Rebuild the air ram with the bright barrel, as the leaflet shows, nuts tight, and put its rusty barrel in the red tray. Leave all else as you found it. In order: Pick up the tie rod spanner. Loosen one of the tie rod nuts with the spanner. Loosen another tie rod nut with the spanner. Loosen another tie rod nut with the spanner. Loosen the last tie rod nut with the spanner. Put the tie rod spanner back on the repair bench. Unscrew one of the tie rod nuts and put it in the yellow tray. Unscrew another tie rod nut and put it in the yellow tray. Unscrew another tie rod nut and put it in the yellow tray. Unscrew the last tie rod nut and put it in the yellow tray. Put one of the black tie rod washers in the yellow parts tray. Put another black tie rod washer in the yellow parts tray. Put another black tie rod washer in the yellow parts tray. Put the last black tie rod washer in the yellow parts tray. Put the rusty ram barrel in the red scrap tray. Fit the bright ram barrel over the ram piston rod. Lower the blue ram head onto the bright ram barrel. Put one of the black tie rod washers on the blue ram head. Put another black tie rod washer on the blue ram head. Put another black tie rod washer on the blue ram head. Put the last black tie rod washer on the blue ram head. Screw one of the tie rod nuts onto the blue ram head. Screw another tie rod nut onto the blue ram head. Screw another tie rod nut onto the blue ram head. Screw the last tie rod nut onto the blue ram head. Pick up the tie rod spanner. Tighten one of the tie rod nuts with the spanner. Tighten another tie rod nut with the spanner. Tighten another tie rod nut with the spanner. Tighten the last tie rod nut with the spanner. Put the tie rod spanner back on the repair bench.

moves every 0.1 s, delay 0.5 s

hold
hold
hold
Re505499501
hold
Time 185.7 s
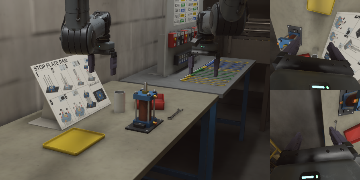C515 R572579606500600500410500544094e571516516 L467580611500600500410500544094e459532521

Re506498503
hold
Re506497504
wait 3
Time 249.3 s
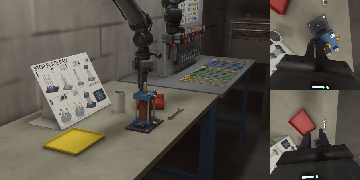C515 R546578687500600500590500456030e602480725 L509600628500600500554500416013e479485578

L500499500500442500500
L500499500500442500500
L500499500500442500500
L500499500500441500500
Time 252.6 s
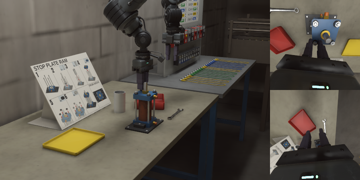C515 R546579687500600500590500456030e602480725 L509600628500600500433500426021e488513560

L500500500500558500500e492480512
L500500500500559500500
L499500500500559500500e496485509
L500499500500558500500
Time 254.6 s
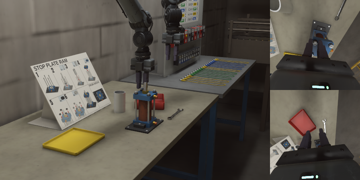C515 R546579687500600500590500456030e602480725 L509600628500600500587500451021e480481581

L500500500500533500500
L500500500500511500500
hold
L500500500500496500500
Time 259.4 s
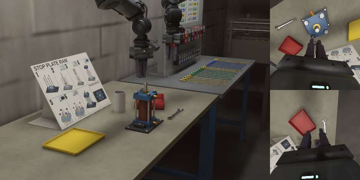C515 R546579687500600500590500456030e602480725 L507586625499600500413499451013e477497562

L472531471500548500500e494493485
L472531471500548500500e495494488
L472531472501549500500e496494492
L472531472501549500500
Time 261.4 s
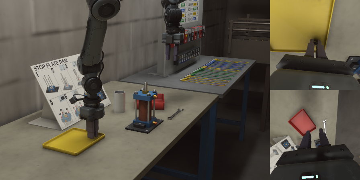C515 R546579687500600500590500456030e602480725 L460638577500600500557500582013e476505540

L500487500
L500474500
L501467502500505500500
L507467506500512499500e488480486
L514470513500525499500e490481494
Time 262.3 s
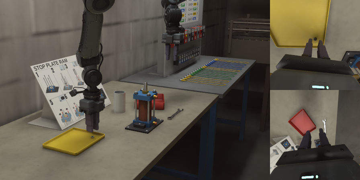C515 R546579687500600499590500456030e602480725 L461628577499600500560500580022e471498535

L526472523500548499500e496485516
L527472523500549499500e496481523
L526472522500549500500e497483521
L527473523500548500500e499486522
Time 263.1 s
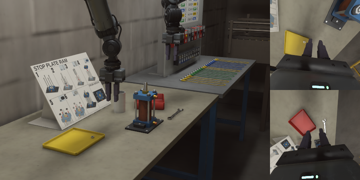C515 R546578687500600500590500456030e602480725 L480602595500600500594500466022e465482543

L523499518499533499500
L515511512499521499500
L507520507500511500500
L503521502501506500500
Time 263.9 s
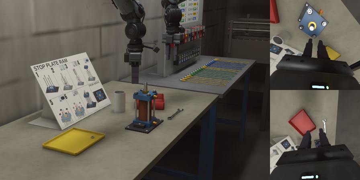C515 R546578687500600500590500456030e602480726 L502591613500600500497500400022e470472568

hold
hold
L500500500500500500487
hold
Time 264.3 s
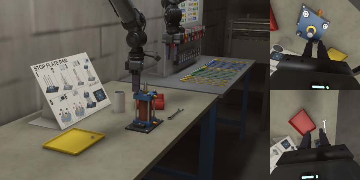C515 R546579687500600500590500456030e602480726 L503599614500600500483500401022e472477571

L500500500
hold
hold
hold
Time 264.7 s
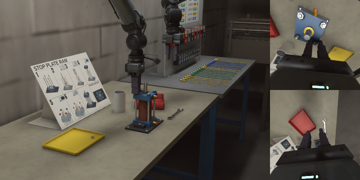C515 R546579687500600500590500456030e602480725 L503601614500600500473500404022e473477572

L500500500500496500496
L500500500500475500500
L500500500500453500500
L500500500500444500500
L500500500500442500500
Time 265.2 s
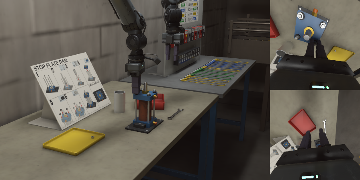C515 R546579687500600500590500456030e602480725 L503601614500600500473500404013e473477572

L500500500500442500500
L500500500500441500500
L500500500501441500500
L500500500501442500500
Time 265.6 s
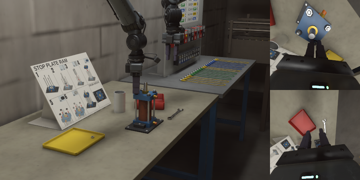C515 R546579687500600500590500456030e602480726 L503601614500600500510500400013e472481569

L500500500500442500500
L500500500500442500500
L500500500500442500500
L500500500500442500500
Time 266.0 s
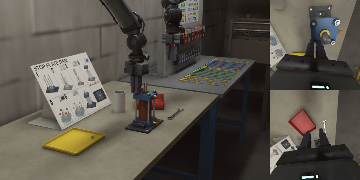C515 R546578687500600500590500456030e602480726 L503601614500600500584500446013e472490561

L500500500500441500500
L500500500500441500500
L500500500500442500500
L500500500500442500500
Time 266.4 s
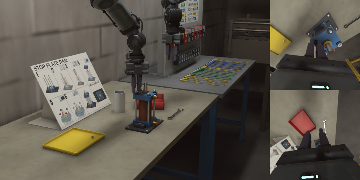C515 R546578687500600500590500456030e602480726 L503601614500600500595500532013e475498554

L500500500500442500500
L500500500501441500500e509511493
L500500500501441500500e503504497
L500500500500442500500e499499500
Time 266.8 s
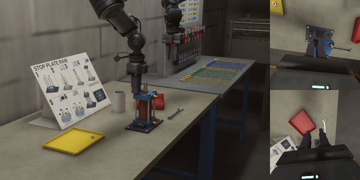C515 R546579687500600500590500456030e602480726 L503601614500600500534500594013e479506549

L500500500500442500500e500500501
L500500500500441500500e500500500
L500500500500441500500e500500500
L500500500500442500500e501501499
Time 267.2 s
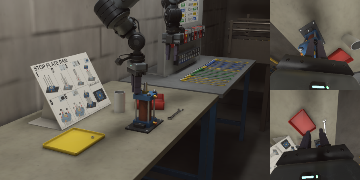C515 R546578687500600500590500456030e602480725 L503601614500600500448500585013e483512546

L500500500501442500500e500500499
L500500500501441500500
L500500500500441500500e508510496
L500500500500446500510
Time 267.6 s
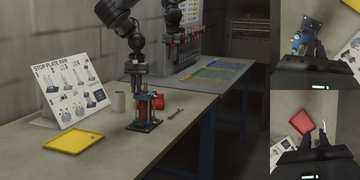C515 R546579687500600500590500456030e602480725 L503601614500600500401500512013e483512546

L500500500500467500508
L500500500500489500500
hold
hold
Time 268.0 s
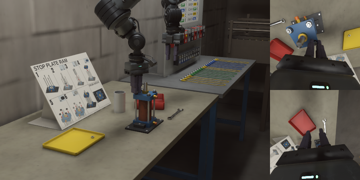C515 R546579687500600500590500456030e602480725 L503601614500600500429500430013e484514545

hold
hold
hold
L500500500500523500500
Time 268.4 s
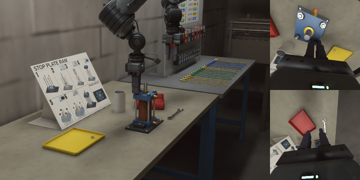C515 R546579687500600500590500456030e602480725 L503601614500600500473500404013e487517544

L500499501500546499500e485483506
L499499501500554500500e480476510
L499500500500555500500
L501500499500554500500
L500499500500554500500e490484508
L499499500500555500500
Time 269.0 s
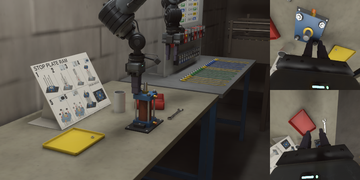C515 R546579687500600500590500456030e602480725 L503601614500600500459500409021e486516545

L500500501500555500500
L501500500500554500500
L500500500500554500500
L499500500499554500500
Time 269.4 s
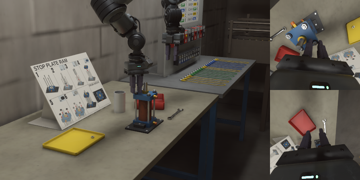C515 R546579687500600500590500456030e602480725 L503601614500600500405500468021e480508548

L500500500499555500500
L500500501500555500500
L500500500500555500500
L500499500500554500500
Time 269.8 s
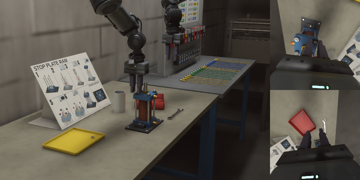C515 R546579687500600500590500456030e602480725 L503601614500600501413499549021e476501552

L500499500500554500500e496480515
L500500499500554500500
L500500500500555500500
L500500500500555500500
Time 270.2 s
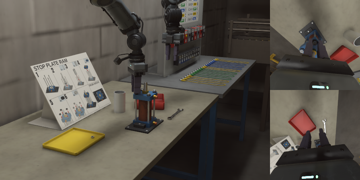C515 R546579687500600500590500456030e602480725 L503601614500600500479500598021e473494557

L500500500500554500500e500493506
L500500500500554500500e500501499
L500500499500555500500e500500500
L500499501500555500500e500501499
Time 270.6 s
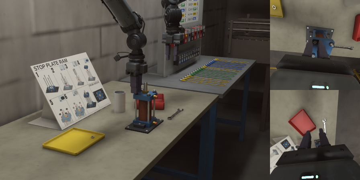C515 R546579687500600500590500456030e602480725 L503601614500600500558500581021e472486563

L500500501500554500500e500502498
L500500499500554500500e500502498
L500500500500555500500e500501499
L500500500500555500500e500497503
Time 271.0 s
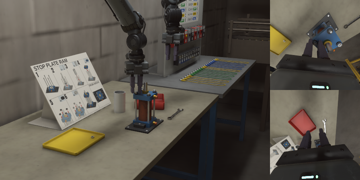C515 R546579687500600500590500456030e602480725 L503601614500600500599500511021e472483567

L501500500500555500500
L500500500500555500500
L499500501500551500488
L500500500499531500500
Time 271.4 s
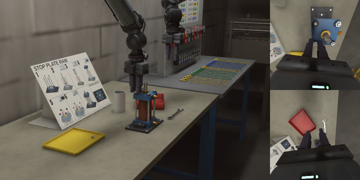C515 R546579687500600500590500456030e602480725 L503601614500600500575500434021e472483566

hold
L500500500500501500500
hold
hold
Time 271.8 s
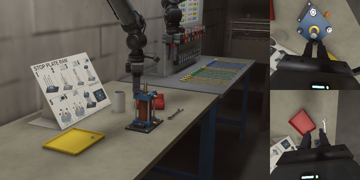C515 R546579687500600500590500456030e602480725 L503601614500600501499501400021e472478570

L500500500500495500496
L500499500500475500500
L500499500500453500500
L500499500500444500500
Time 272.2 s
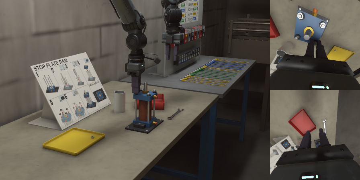C515 R546579687500600500590500456030e602480725 L503601614500600500472500404013e473476574

L500499500500442500500
L500499501500441500500
L500499501501442500500
L500499501501442500500
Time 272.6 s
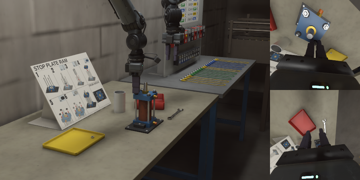C515 R546579687500600500590500456030e602480725 L503601614500600500499500400013e473477572

L500499501500442500500
L500500500500442500500
L500500501501441500500
L500499501501441500500
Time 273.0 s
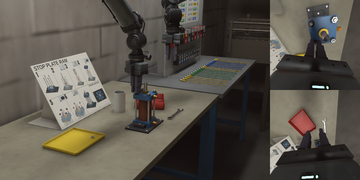C515 R546578687500600500590500456030e602480726 L503601614500600500577500436013e472486564

L500499501500442500500
L500500501500442500500
L500500501500442500500
L500499500501442500500
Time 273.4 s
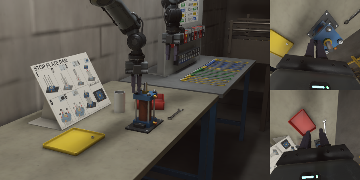C515 R546578687500600500590500456030e602480725 L503601614500600500598500521013e474495557

L500500500501442500500
L500500500500442500500
L500500500500441500500e509512494
L500500500500442500500e503504498
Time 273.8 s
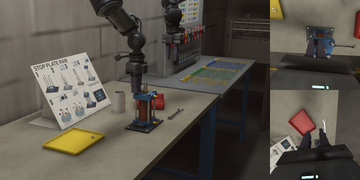C515 R546579687500600500590500456030e602480725 L503601614500600500545500589013e477503551

L500500500500442499500e499499500
L500500500500441499500e501501499
L500500500500441500500e500500500
L500500500500442500500e499499500
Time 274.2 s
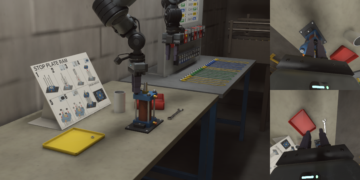C515 R546579687500600500590500456030e602480725 L503600614500600500458500591013e482510547

L500500500500442500500e500500500
L500500500500441500500e499499500
L500500500500441500500
L500500500500442500500e508510495
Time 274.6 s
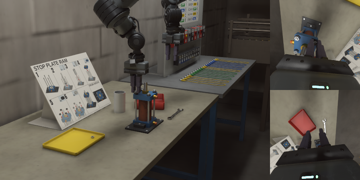C515 R546579687500600500590500456030e602480725 L503600614500600500403500523013e483512546

L500499500500446500510
L500500500500466500508
hold
hold
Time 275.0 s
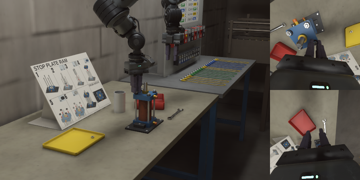C515 R546579687500600500590500456030e602480725 L503600614500600500421500439013e482511546

hold
hold
hold
hold
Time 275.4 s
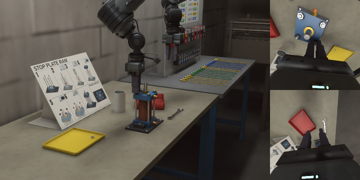C515 R546579687500600500590500456030e602480725 L503600614500600500473500404013e486516545

L500499500500525500500
L500499501500550500500e485482507
L499500501500557500500e480475511
L499500500500558500500
L501500499500558500500
L501500500500558500500e490483509
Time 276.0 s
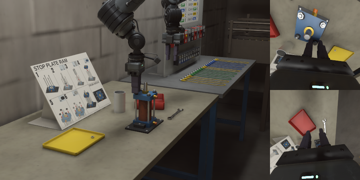C515 R546579687500600500590500456030e602480725 L503600614500600500473500404021e486516545

L500499500500559500500
L499499500500559500500
L500500500500558500500
L500500500500558500500
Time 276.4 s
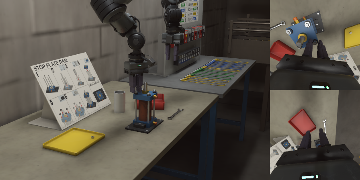C515 R546579687500600500590500456030e602480725 L502600614500600500411500454021e480507548

L500500500500558500500
L500500500500559500500
L500500500500559500500
L500499500500558500500
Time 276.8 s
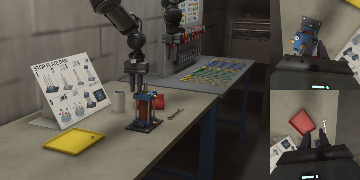C515 R546579687500600500590500456030e602480725 L503600614500600501409500541021e475500552

L500499501500558500500e497479518
L500500500500558500500
L500500500500558500500
L500500500500558500500
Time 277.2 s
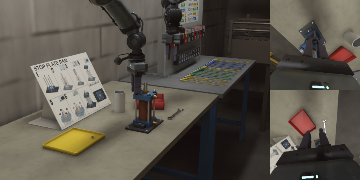C515 R546579687500600500590500456030e602480725 L503600614500600501476500597021e473493557

L500500500500558500500
L500500500500558500500e501492507
L500499500500558500500e500499500
L500500500500559500500e500501499
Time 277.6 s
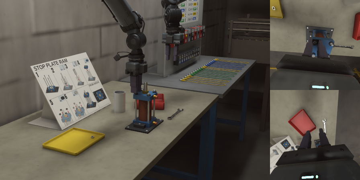C515 R546579687500600500590500456030e602480725 L503600614500600500561500579021e472485564

L500500500500559500500e500500500
L500500500500558500500e500500500
L500500500500558500500e500498501
L500500500500558500500
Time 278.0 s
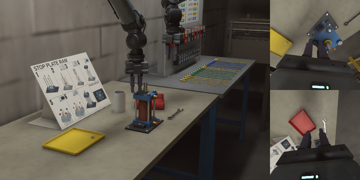C515 R546578687500600500590500456030e602480726 L503600614500600500600500502021e472478570

L500500500500559500500
L500500501500555500488
L500500500500533500500
L500500499500511500500
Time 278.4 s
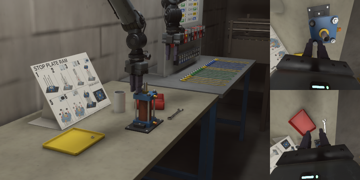C515 R546579687500600500590500456030e602480725 L503600614500600500564500423021e472478570

L500500499
hold
hold
L500500500500496500496
